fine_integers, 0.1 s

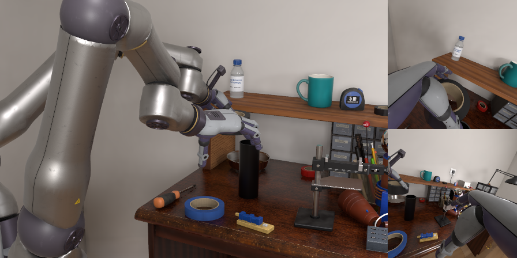R 458 -180 258, 46 26 -85, 87 -33 37, 106, tips 16 -12 136, 28 115 137, 6 116 138, -18 116 134. L 746 98 245, 72 -28 -63, -40 -92 -5, 106, tips 3 12 134, 30 -125 133, 6 -113 140, -17 -114 135. Camera -296 -995 617, 61 75 -27, 78 -63 0
45792,-17969,25754,23598,17786,8344,10560,1640,-1215,13572,2838,11469,13733,550,11575,13786,-1762,11578,13387,74587,9848,24455,26605,-5870,12831,10560,258,1181,13364,2951,-12532,13292,550,-11281,13975,-1739,-11356,13524

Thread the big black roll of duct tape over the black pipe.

45771,-17964,25769,23594,17794,8357,10560,1639,-1213,13573,2838,11469,13733,550,11575,13786,-1762,11577,13388,74958,5116,24255,26382,-6305,12739,9939,18,-1111,13726,2909,-12537,13255,550,-10025,14059,-1555,-9912,13750
